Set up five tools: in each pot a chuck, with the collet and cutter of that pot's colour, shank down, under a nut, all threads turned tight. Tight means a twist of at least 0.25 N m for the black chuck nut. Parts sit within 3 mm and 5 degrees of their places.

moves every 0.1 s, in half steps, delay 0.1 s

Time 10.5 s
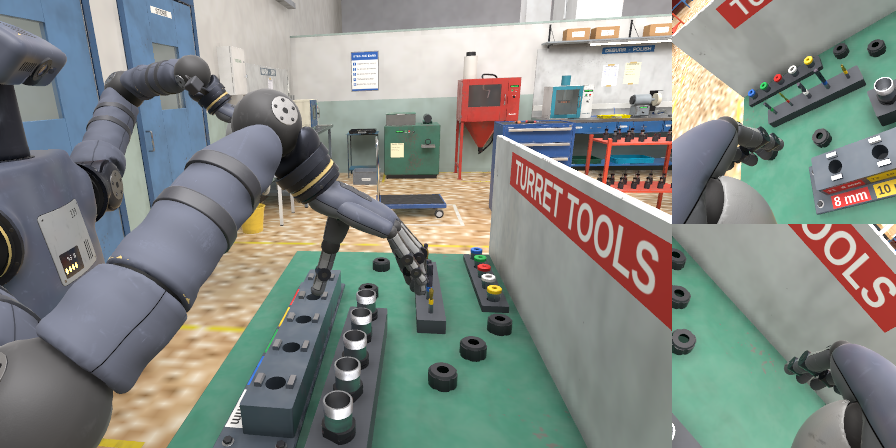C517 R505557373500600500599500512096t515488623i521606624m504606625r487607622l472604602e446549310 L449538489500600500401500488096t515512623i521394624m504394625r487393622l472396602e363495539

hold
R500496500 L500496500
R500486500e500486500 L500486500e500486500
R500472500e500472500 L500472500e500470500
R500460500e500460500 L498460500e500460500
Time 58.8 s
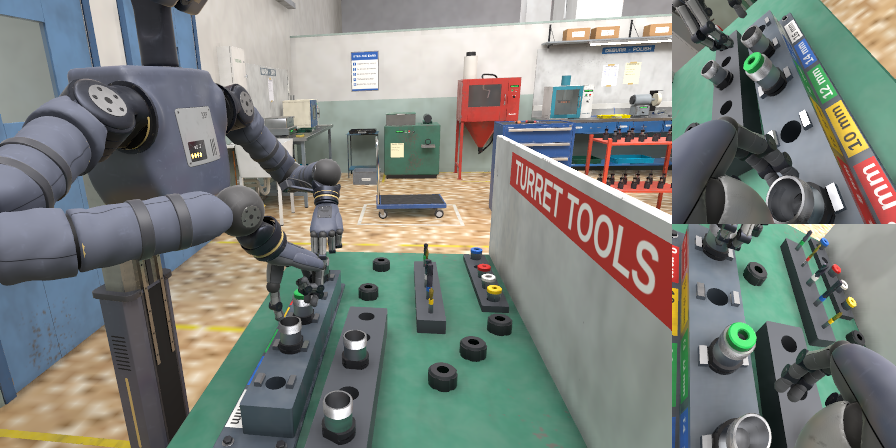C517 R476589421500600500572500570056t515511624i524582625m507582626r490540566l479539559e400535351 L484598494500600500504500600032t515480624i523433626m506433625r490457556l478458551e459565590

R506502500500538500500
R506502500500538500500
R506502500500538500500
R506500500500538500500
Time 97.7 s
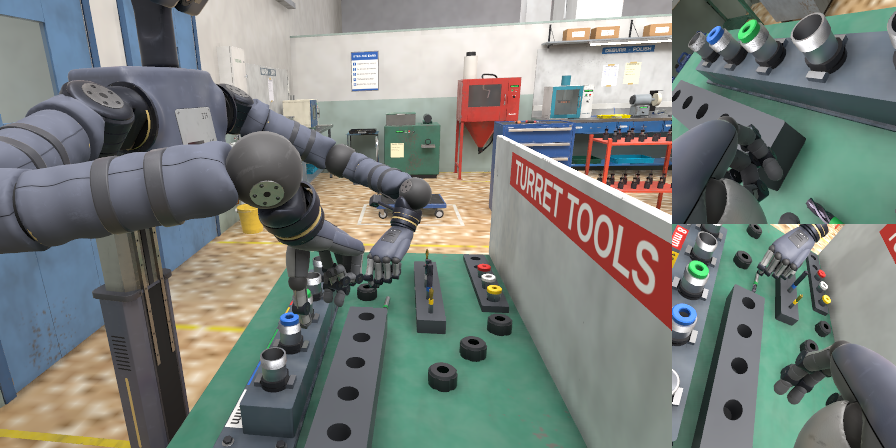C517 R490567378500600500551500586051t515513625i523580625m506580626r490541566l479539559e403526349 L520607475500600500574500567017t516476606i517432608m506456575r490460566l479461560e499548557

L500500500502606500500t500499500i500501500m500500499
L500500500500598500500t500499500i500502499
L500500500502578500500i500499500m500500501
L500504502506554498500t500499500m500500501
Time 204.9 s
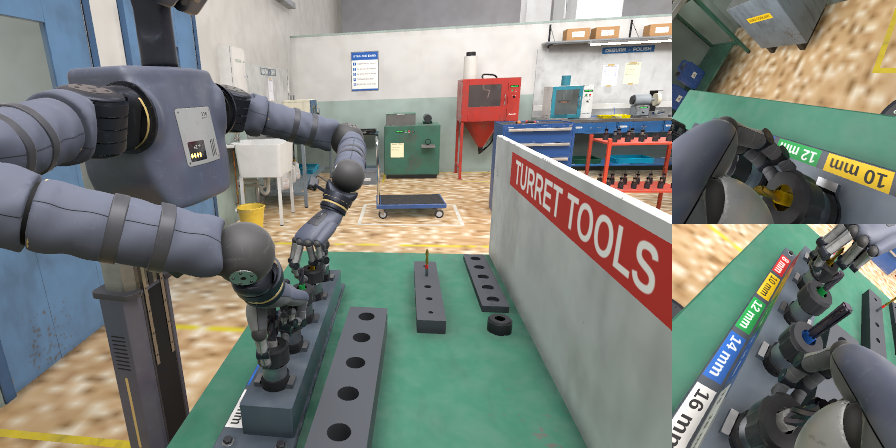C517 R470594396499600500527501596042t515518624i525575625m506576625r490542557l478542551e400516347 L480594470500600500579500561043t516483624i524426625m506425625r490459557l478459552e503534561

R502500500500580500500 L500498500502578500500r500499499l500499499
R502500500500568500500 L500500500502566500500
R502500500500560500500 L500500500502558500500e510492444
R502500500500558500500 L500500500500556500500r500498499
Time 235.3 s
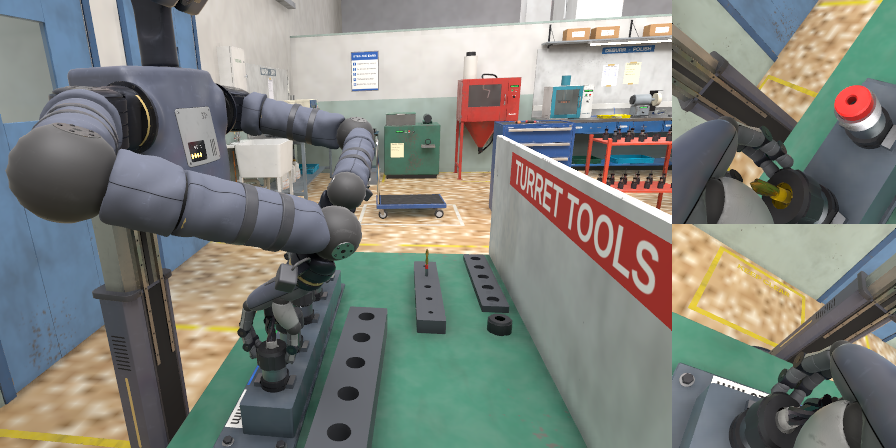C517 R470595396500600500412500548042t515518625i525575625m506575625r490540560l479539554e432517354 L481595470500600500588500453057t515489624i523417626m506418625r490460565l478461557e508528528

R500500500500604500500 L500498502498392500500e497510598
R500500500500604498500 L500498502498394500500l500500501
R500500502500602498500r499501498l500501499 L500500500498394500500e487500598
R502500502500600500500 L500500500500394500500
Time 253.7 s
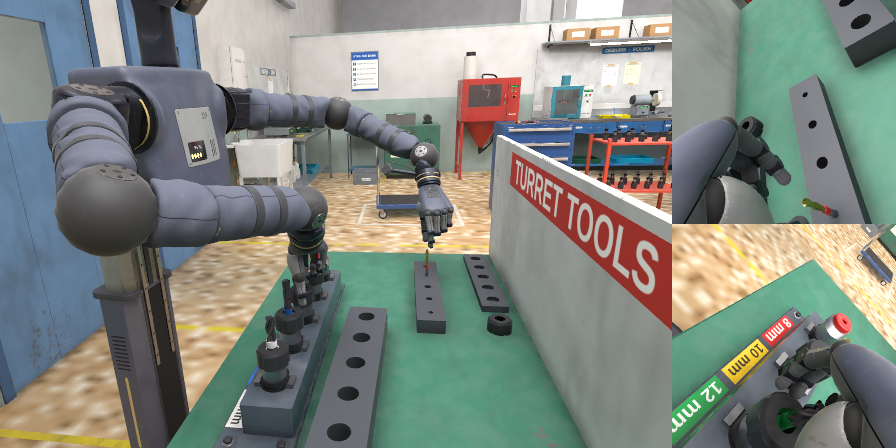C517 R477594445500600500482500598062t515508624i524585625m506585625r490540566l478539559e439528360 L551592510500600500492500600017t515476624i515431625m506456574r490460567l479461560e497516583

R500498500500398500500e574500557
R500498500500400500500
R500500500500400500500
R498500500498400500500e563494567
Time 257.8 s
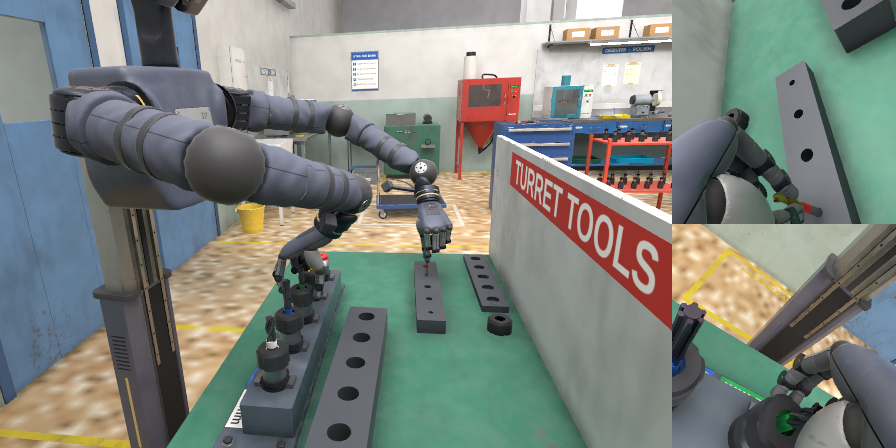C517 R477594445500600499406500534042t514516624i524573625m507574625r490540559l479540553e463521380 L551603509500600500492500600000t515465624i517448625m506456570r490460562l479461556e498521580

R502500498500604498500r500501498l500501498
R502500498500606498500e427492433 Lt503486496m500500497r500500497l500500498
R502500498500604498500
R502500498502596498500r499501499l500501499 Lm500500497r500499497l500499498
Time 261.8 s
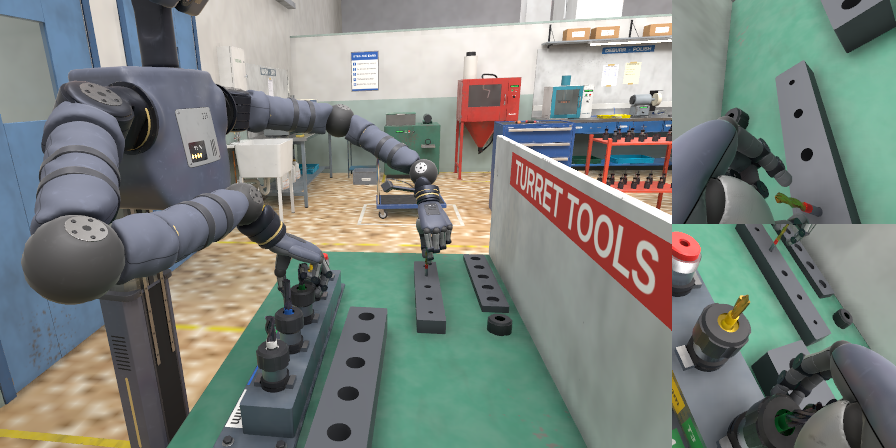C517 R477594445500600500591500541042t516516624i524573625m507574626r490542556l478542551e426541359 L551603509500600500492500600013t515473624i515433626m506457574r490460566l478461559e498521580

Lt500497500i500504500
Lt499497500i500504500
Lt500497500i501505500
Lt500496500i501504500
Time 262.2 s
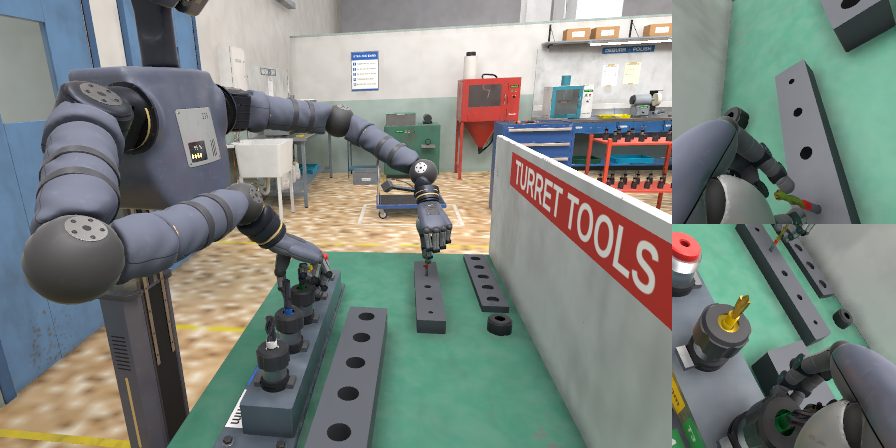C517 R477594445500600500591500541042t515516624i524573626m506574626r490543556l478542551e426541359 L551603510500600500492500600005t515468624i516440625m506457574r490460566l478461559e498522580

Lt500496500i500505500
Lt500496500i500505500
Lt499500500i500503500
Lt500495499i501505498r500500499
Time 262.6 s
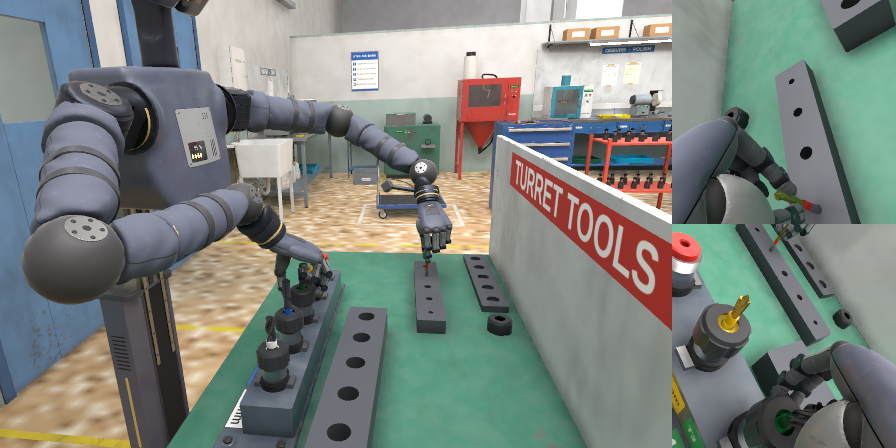C517 R477594445500600500591500541042t515516624i524573626m506574626r490543556l478542551e426541359 L551603510500600500492500600000t515465624i516444626m506457574r490460566l478461559e498522580

Lt501490496i502510495m500500497r500500497l501500497
Lt502485495i502513494
Li502512495m500500497r500500497
Rt499516497i499491498m500492498 Li502513495m500500497r500500497l501499497
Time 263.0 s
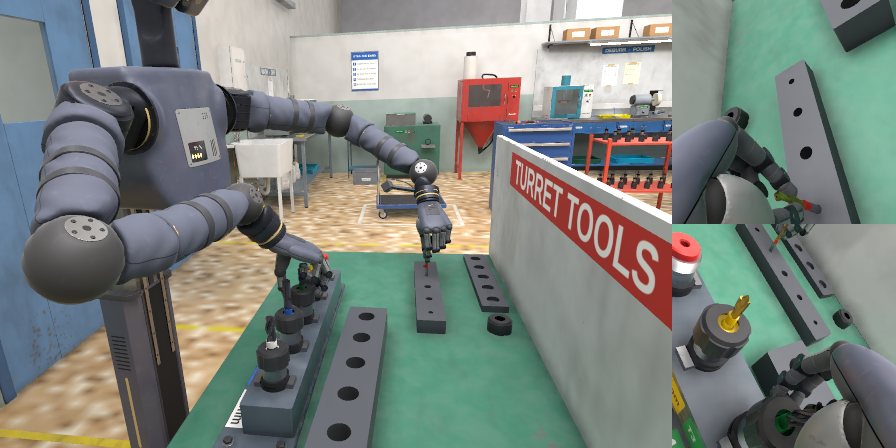C517 R477594445500600500591500541042t515516624i524573626m506574626r490543556l478542551e426541359 L551603510500600500492500600000t515464624i516446625m506457572r490460564l479461557e498522580

R500500498500498500500t500505499i500497499m500497499 Lm500500497
R500500498500496500500t500499500i500501500m500501500 Lm500500497r500500497
Rt500498500i500502500m500502500 Lm500500497r500500497l500500498
R498500498498496500500t500497500i499503500m500503500
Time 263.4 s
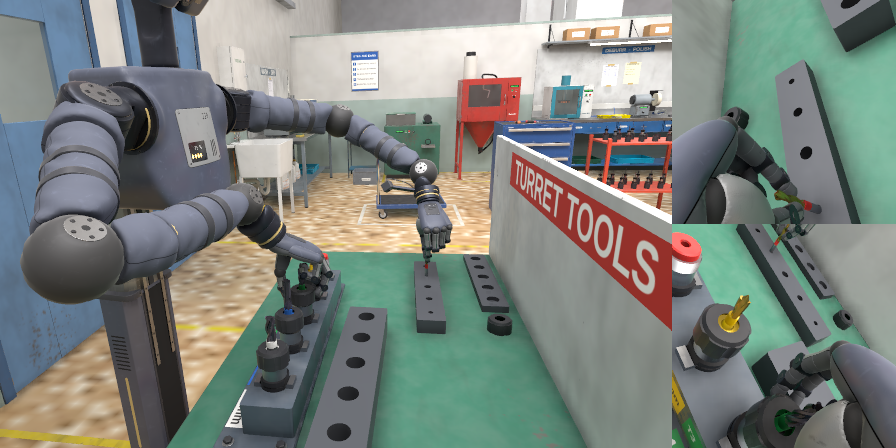C517 R477594445500600501591500542044t516515624i525574626m506574626r490543556l478542551e426541359 L551603510500600500492500600000t515464624i516446625m506457568r490460561l479460554e498522580

R498500500500490500500t500496500i500504500m500504500 Lm500500497r500499497l500500498
R500500502500482500500t500496500i499509500m500507500r500499504l500499504
R500500500500464500500t499499500i499506500r500499503l500499503
R498500500500444500500r500498507l501498506 Lm500499498r499499499l500499499
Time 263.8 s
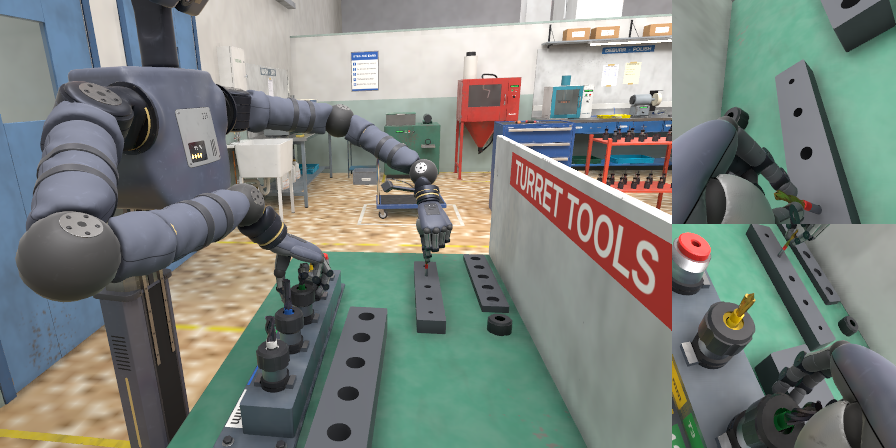C517 R477594445500600500587500549054t516511624i524580626m506579626r490542556l478541551e426540358 L551603510500600500492500600000t515464624i516446625m506456565r490459557l479460552e498522580

R498500500500430502500m500501500r500499504l500500503
R498500502500420502500i500499500l500500503e536430494
R500500502502420500500r500500502l500500502e552416502 Lr500498499l500499499
R502498500502424500500r500500502
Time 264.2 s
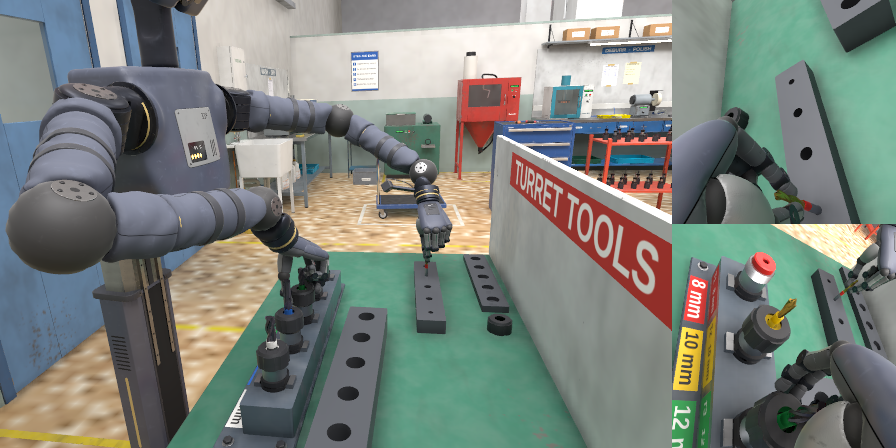C517 R477594445499600499554501584057t515511624i523583626m506583626r490541562l478540556e429529355 L551603510500600500492500600000t515464624i516446625m507455563r490459556l478459551e498521580

R502500500500428500500r500500502
R498500500500422500500r500500502l501500501
R498498500500412500500
R498498500502404500500e560510541
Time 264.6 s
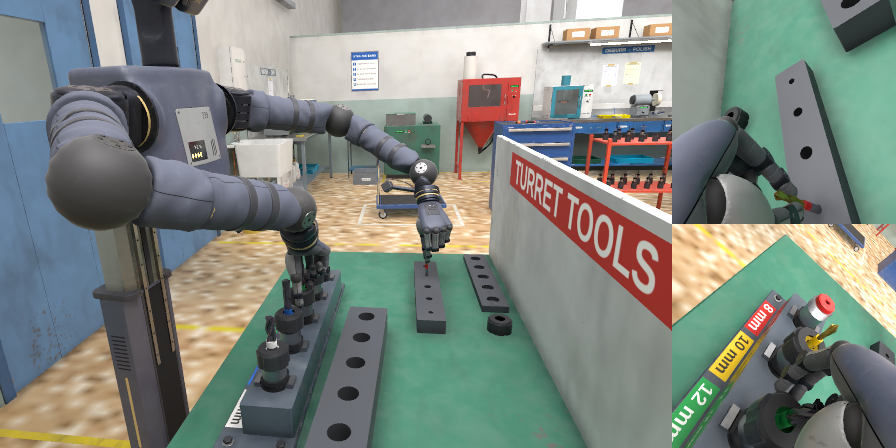C517 R477594445500600499501501600056t515511624i523582626m506583626r490541565l478540558e439521358 L551603510500600500492500600000t515464624i516446625m507455563r490457556l478458550e498521580

R498500502502398502500l500499501
R500500502500396500500
R498500502500396500500e573498565
R498500500500394500500
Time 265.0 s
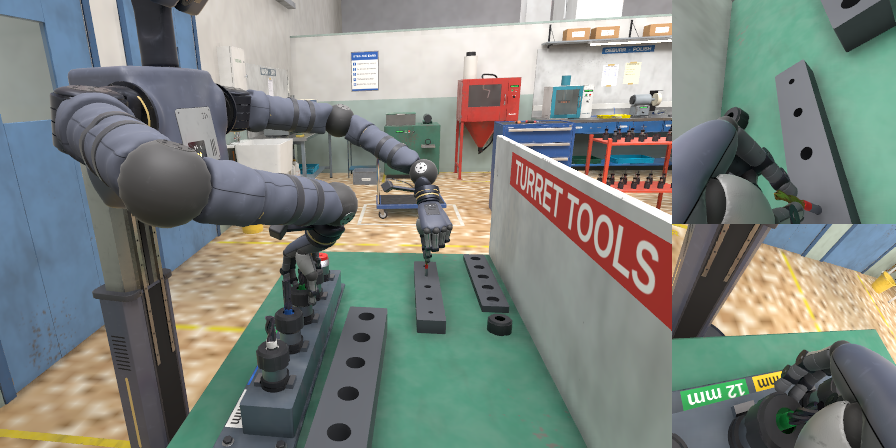C517 R477594445500600500434500575056t515511624i524582626m506583626r490541566l478539559e452524368 L551603510500600500492500600000t515464624i516446625m507455563r490457556l478458550e498521580

R500500498498394500500
R500500498498396498500e555492570
R500500498500396498500
R500500500500396500500e541484562
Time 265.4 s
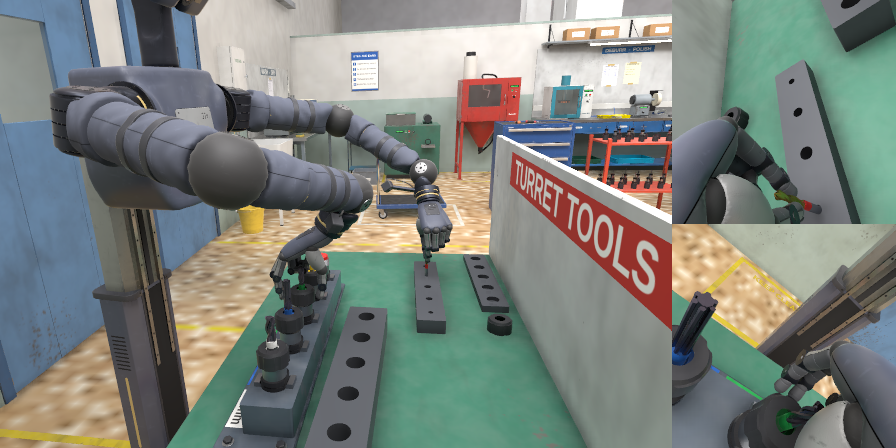C517 R477594445500600501400500506056t515511624i524582626m506583626r490541566l478539560e465522383 L551603510500600500492500600000t515464624i516446625m507455563r490457556l478458550e498521580

R500500500498396500500
R500500500498404498500
R500500500500420500500e518482534
R500500498500444500500
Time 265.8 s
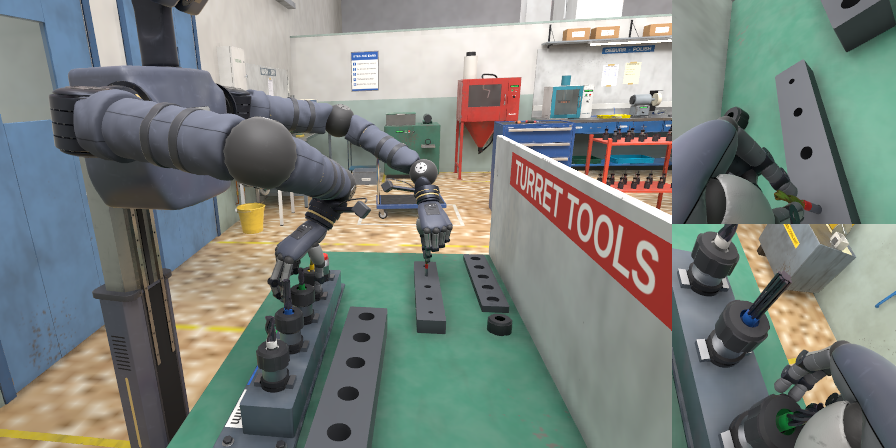C517 R477594445500600500423500436056t515511624i524582626m506583626r490541566l478539560e472519394 L551603510500600500492500600000t515464624i516446625m507455563r490457556l478458550e498521580

R498500498500474500500
R498500500500494500500
hold
hold
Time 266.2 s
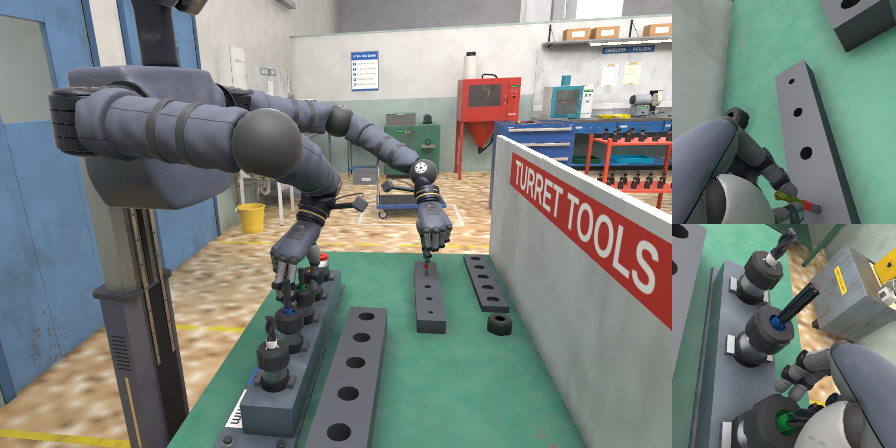C517 R477594445500600500442500419056t515511624i523582626m506583626r490541566l478539560e474517397 L551603510500600500492500600000t515464624i516446625m507455563r490457556l478458550e498521580

R500500500500502500500t500505500i500496500m500495500 L500488500
L500474500
R500500500500502500500t500505500i500495500m500495500 L498452500
Rt500499500i500495500m500494500 L496436500e494462516
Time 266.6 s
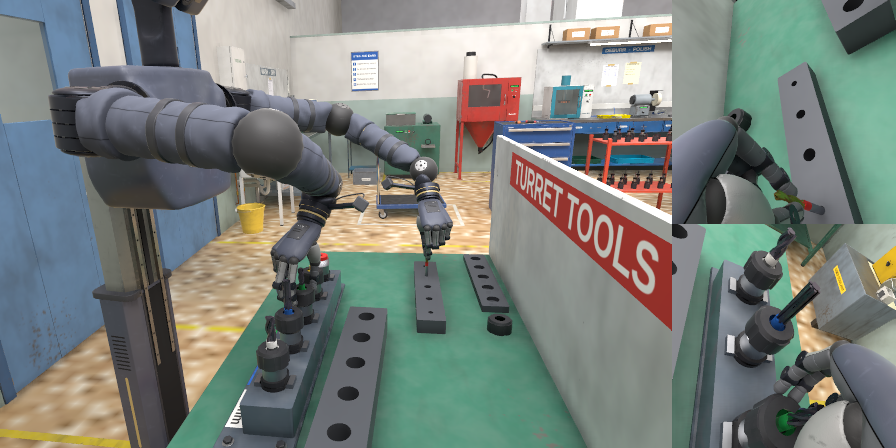C517 R477594445500600500441500419050t515514624i523579626m506579626r490541566l478539560e474517397 L551601510500600500492501600000t515464624i516446625m507455563r490457556l478458550e498520581

Rt500499500i500494500m500494500 L486434496500504500500
R498500500500502500500i500494500m500499500 L470446492502510502500
R498500500500506498500t500503500i500498499m500498499 L444460486502518502500
R500500500500516500500t501512499i500495499m500494498r500500498l501501498 L422470483500524500500t503486495i502512495
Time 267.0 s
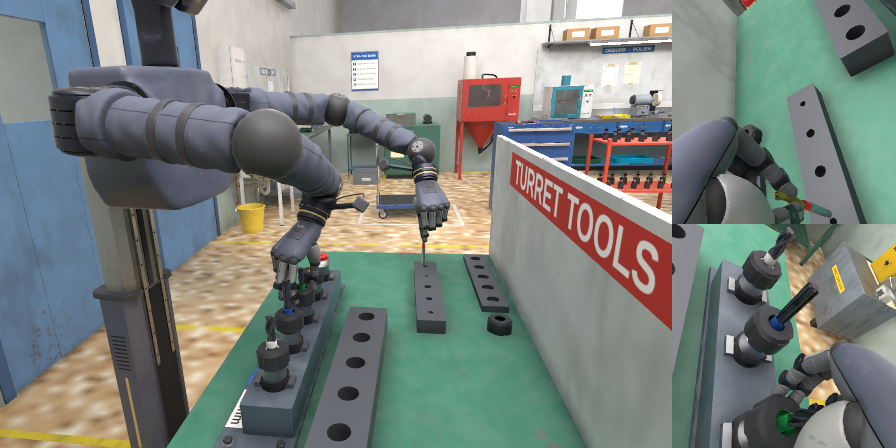C517 R477594445499600500440500420046t515513624i524574626m506575626r490541566l478539560e474517397 L548588509500600500496500600000t515464624i516446625m507455563r490457556l478458550e496513584

R500500502500534500500t501519497i499492498m500490497r500500497 L408472481498528500500e482482526
R500500502500556500500t502521496i499490498m500490497l501501497 L402472479500528500500e486482520
R498500500500578500500t502521496i498488498m500488497r500500497 L400472477500530502500e488484518
R500500498500596500500r500500497l500500498e488508478 L402472477500530502500e490486512
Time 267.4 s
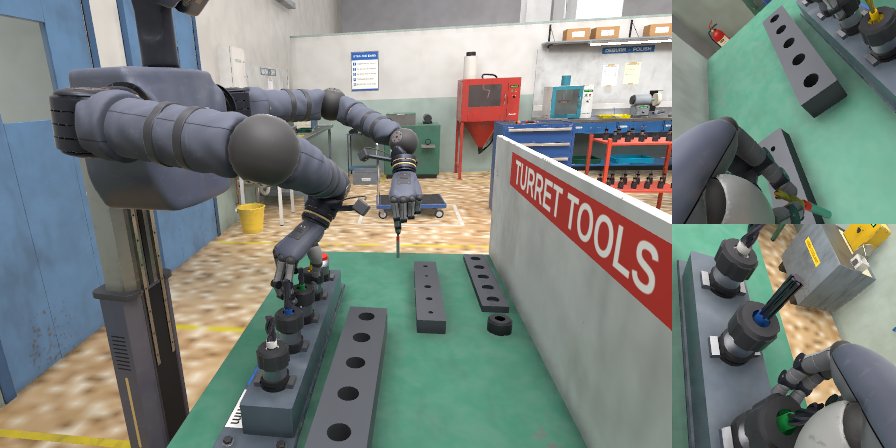C517 R477594445500600500422500437043t514516624i524574625m506575625r490541563l479540557e472519395 L529582505501600500515500599000t515463624i516446625m507455563r490457556l478458550e493509590

R500500500500604500500l500500498e466514442 L402470477500530502500e492486508
R500498500502604498500r500500497l500500498 L402472479500530502500e496486504
R500500500502604498500 L402472477500530500500
R502500500500604500500t503520496r500501497l500501498 L404472477500530500500
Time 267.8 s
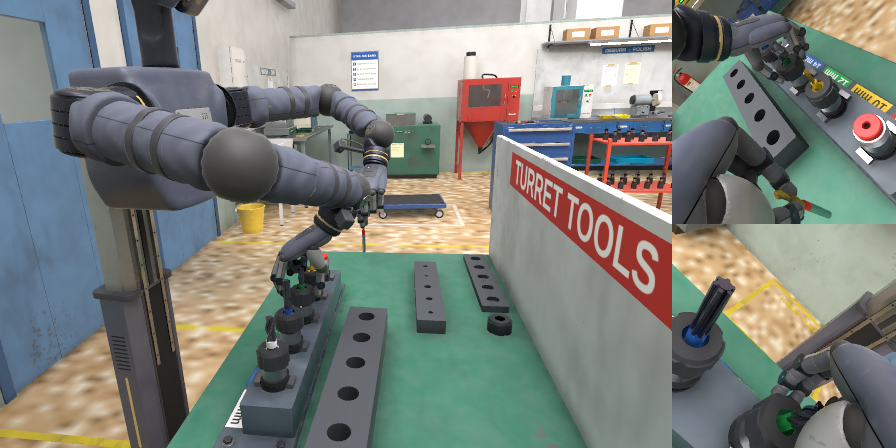C517 R477594445500600500400500506042t514517624i524573626m506574626r490540560l479540555e465522383 L508575500500600500537500593000t515463624i516446625m507455563r490457556l478458550e491506592

R502500500500606500500e437500429 L412478481500526502500
R502500500500606498500 L426486483500522502500
R502500498500604498500r500501498l500501498 L446496488500516502500
R502500498500602498500e427488441 L468502492500510502500
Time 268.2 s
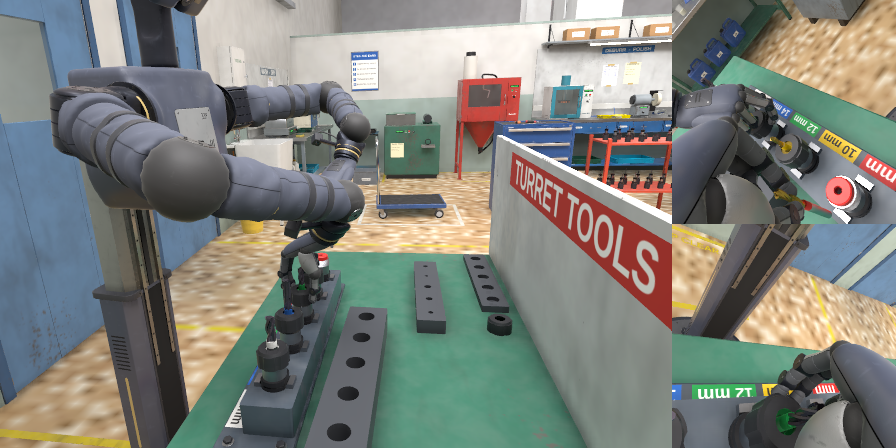C517 R477594445500600499433500575042t515517624i524574626m506574626r490541558l478541553e453523369 L489571496500600500554500584000t515463624i516446625m507455563r490457556l478458550e492505590

R502500498500598498500 L486504496
R502500496500592498500 L496502498500502500500
R502500498500584498500
R502500498500576498500e458506478
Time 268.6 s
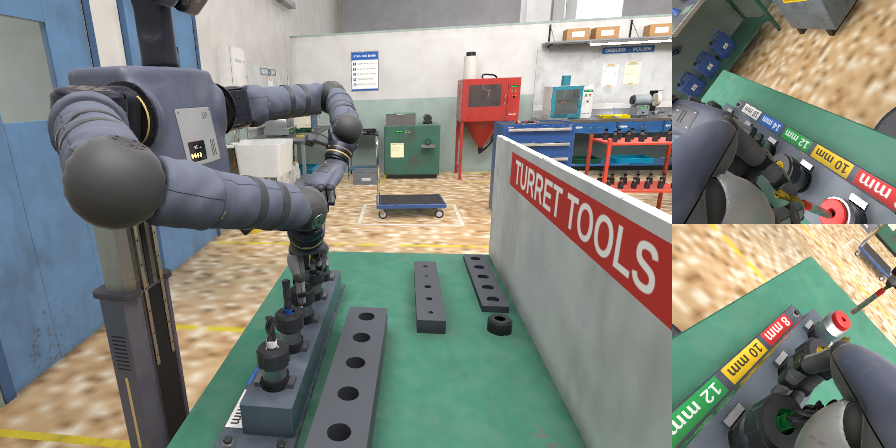C517 R477594445499600500500500600042t515517624i524574626m506575626r490542556l478542551e439521359 L485571495500600500558500581000t515463624i516446625m507455563r490457556l478458550e493505589

R500500498500572498500e452540484
R500500500500578500500e442580492
R500502498500586500500e444598506
R500500498500586500500
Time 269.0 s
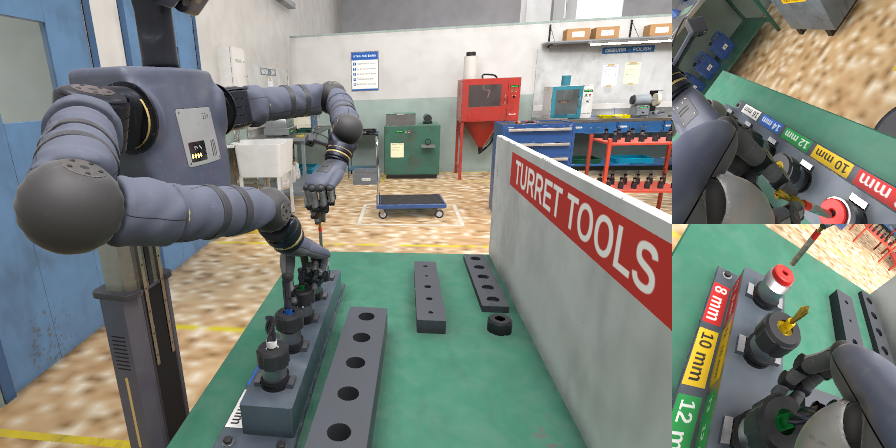C517 R477594445500600500553500585042t515516624i524573626m506574626r490542556l478542551e429529355 L485571495500600500558500581000t515463624i516446625m507455563r490457556l478458550e493505589

R502500498498576500500
R502500498498556500500
R500500498500528498500
R500500498
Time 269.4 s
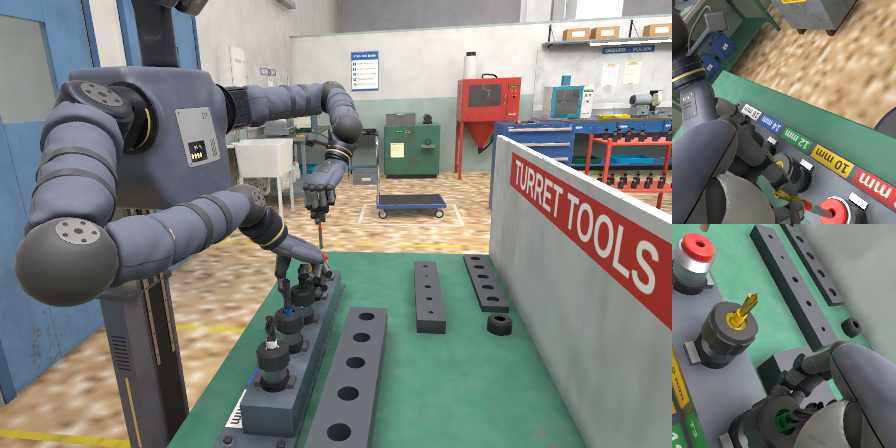C517 R477594445500600500589500545042t516516624i524573626m506574626r490542556l478542551e424543359 L485571495500600500558500581000t515463624i516446625m507455563r490457556l478458550e493505589

hold
hold
L498504496
L496508492
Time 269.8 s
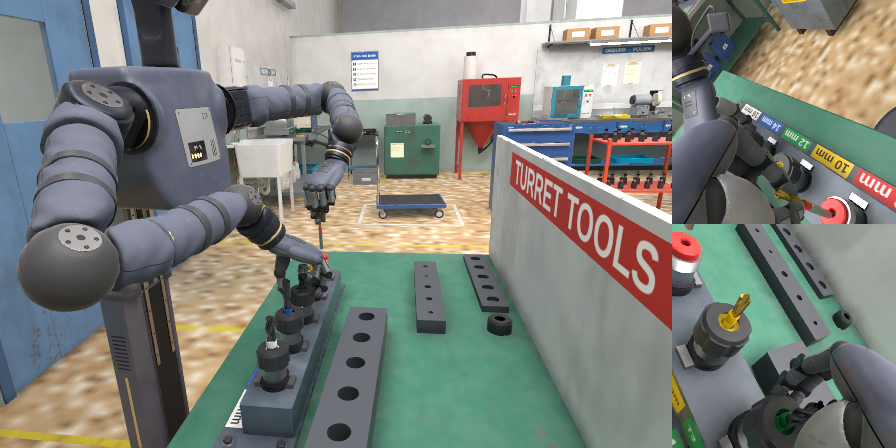C517 R477594445501600501591499542042t516516624i524573626m506574626r490542556l478542551e424544359 L485571495500600500558500581000t515463624i516446625m507455563r490457556l478458550e493505589

L496510494
L498512496
L500514498
L500514500
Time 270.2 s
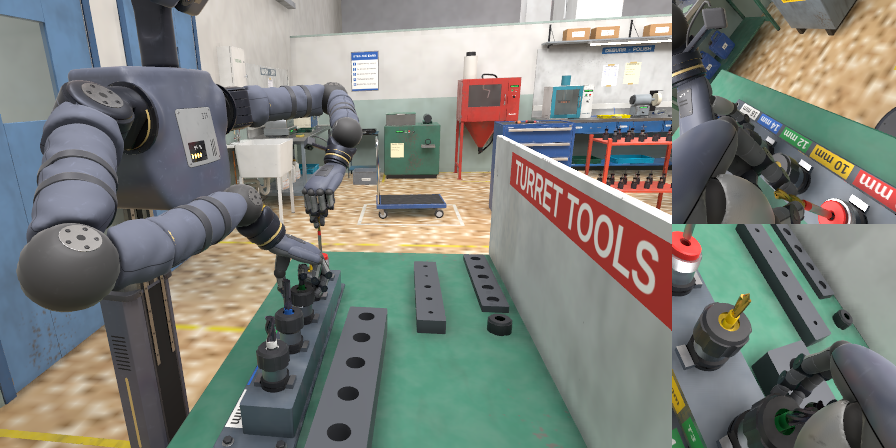C517 R477594445501600501591499542042t516516624i524573626m506574626r490542556l478542551e424544359 L484574494500600500558500581000t515463624i516446625m507455563r490457556l478458550e494506588

Rt500521496r499501500 L500514500e502498498
L500516500
L500520500
L500526500
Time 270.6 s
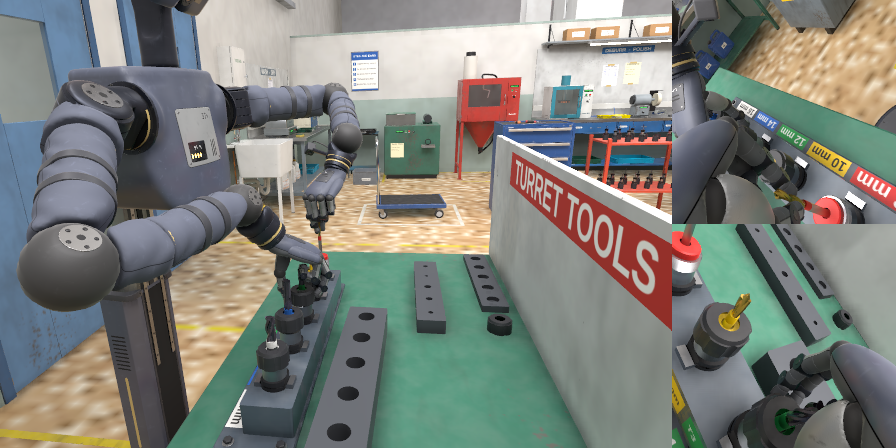C517 R477594445501600501591499542042t516516624i524573626m506574626r490543556l478542551e424544359 L484577494500600500558500581000t515463624i516446625m507455563r490457556l478458550e494506587

L502526500
L500526500
L500520500
Rt499521496 L500514498
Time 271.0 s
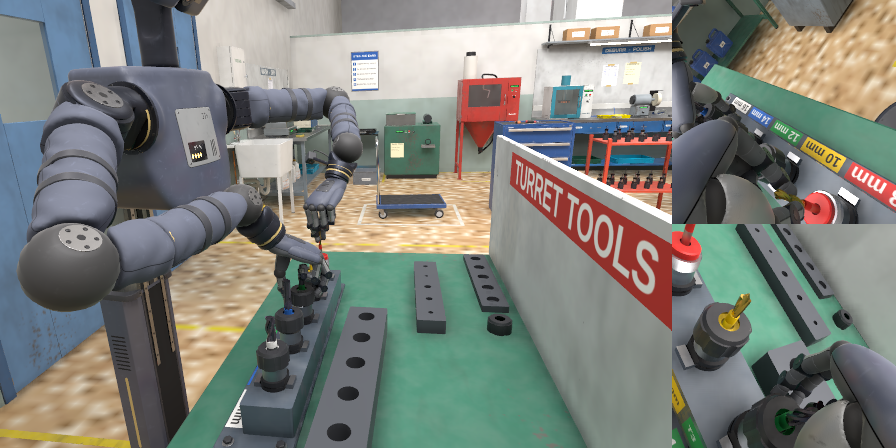C517 R477594445501600501591499542042t516516624i524573626m506574626r489543556l478542551e424544359 L484583494500600500558500581000t515463624i516446625m507455563r490457556l478458550e495509587

L500508498
hold
hold
Lt501487495i502513495
Rt499516497i499491498m500492498 Lt501490497i502510497
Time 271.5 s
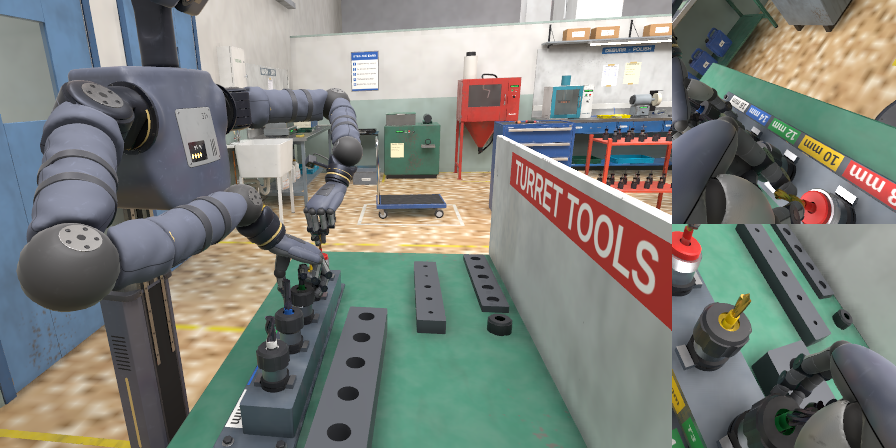C517 R477594445501600501591499542042t516516624i524573626m506574626r489543556l478542551e424544359 L484584494500600500558500581000t515463624i516446625m507455563r490457556l478458550e495510586

Rt500505499i500497499m500497499 L500498500t500497499i500503499
R500500498498496502500t500499500i500501500m500501500 L500496500t500501500i500499500
Rt500498500i500502500m500502500 Lt501502500i500498500
R500500500500496500500t499497500i499503500m500503500 L500496498t501503500i500497500
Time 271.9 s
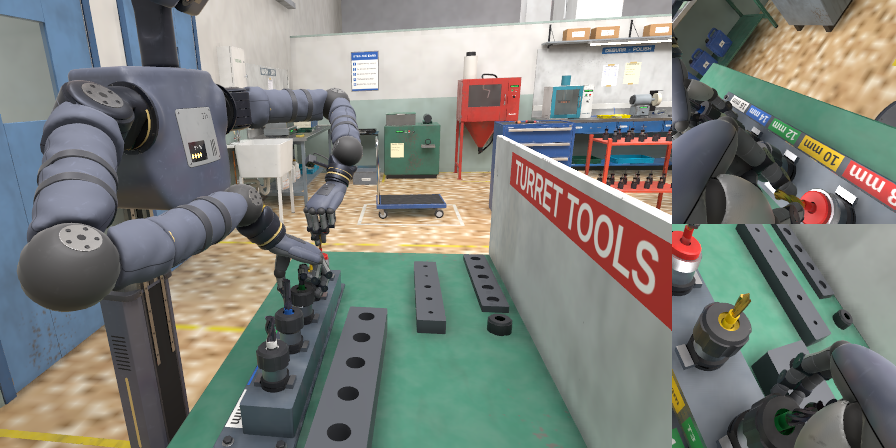C517 R477594445500600500591500542045t516515624i525574626m506575626r489543556l478542551e424544359 L484584494500600500558500581000t515464624i516445625m507455563r490457556l478458550e495510586

R500500500500490500500t500496500i499504500m500504500 L500494498t500504500i499496500
R498500500500482500500t499495500i500507500m500507500r500499502l501498502 L500490500t500512500i499487500m500500502r500502504l500502504
R498500500500464500500t499498500m500505500r500498506l500499503 L500476502i499486500m500501507r500501504l500501503
R498500502500446500500t499500500i500503500r500499504l501498506 L502460502m500501505r500502507l501502506
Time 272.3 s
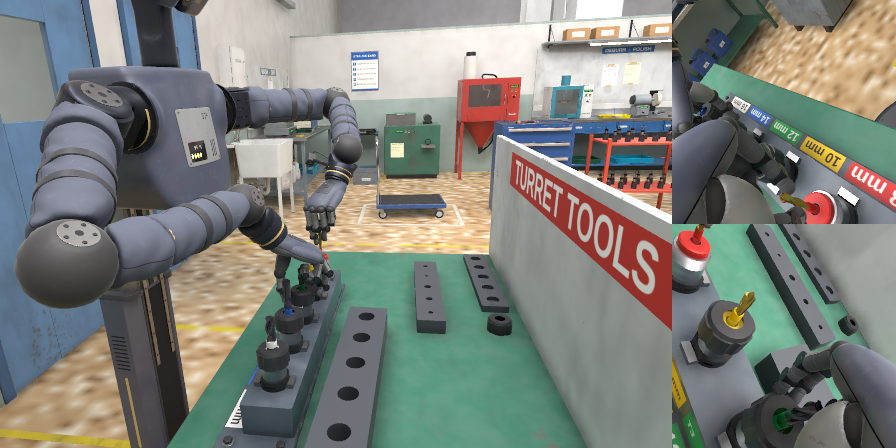C517 R477594445500600500587500549054t516511624i524579626m506580626r489542557l478541551e424542358 L484583494500600500558500581008t515470624i516439625m507455563r490457556l478459551e495509587

R500500502500432502500r500499503 L506460504500496500500r500500504l501501503
R500500500500424502500t500501500r500500502l500500502e528442490 L512468506500492500500m500500505r500500504l500500502e490480512
R500498500502420500500l500500502 L518476508500486500500r500500502l500500502
R502498500502420500500r500500502 L528482514500480500500m500500505r500500502
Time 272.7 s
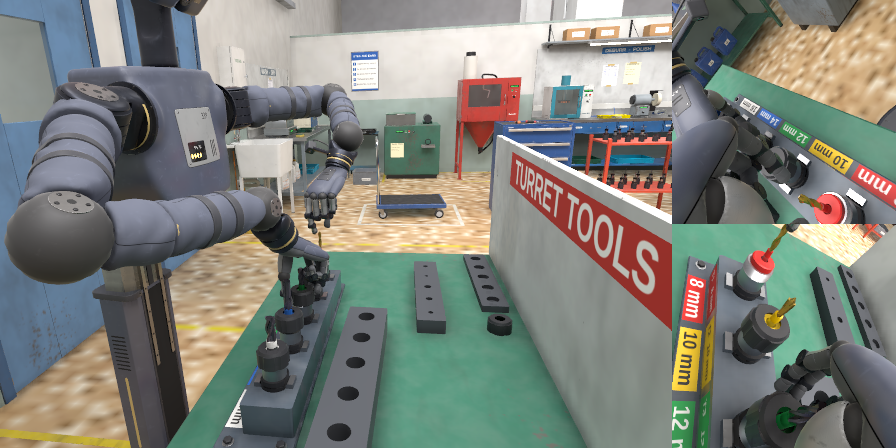C517 R477595445499600499555501583057t515511624i524583626m506582626r490541562l478539557e427532356 L486575495500600500556500583020t515478624i515428625m507457570r490459563l478460556e493506589

R500500502502420500500r500500502 L534488518500476500500
R498500502500412500500r500500502l501500501 L542488522500470500500r500501501l500500502
R498500500500402500500r500500502l501500501 L548486524500466500500r500501501
R498498502500396500500 L552486526500462500500l501500501
